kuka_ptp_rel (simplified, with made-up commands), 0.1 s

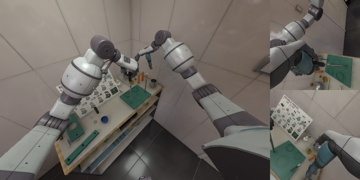R joints 60 38 -27 89 67 -86 -19, 770 -268 1133, -1 0 -100, 70 71 -1, 119, tips 21 -14 152, 30 130 154, 6 130 155. L joints 61 15 -42 112 60 -88 -41, 611 -115 1179, 46 -7 -89, 18 98 2, 11, tips 22 -41 153, 33 -73 154, 9 -72 155. Torso joints 558. Base. Head -15 46. Camera 120 -21 1540, 67 -18 -72, -26 -97 0

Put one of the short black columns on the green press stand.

L: PTP_REL {A1 0.35, A2 -0.28, A3 -0.15, A4 -0.77, A5 0.49, A6 -0.59, A7 0.19}
L: GRIP(0.0)
